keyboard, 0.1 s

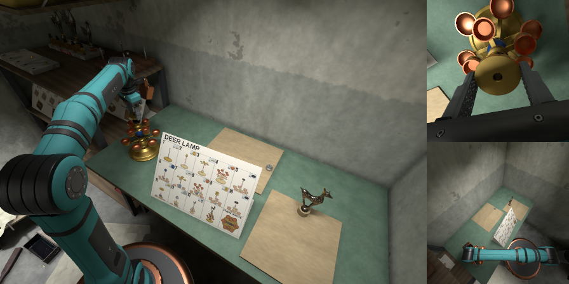R -357 566 801, 0 100 0, -74 0 67, 55. Camera 805, 2 67 74, 100 -2 0

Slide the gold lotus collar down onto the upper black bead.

> f4 x12
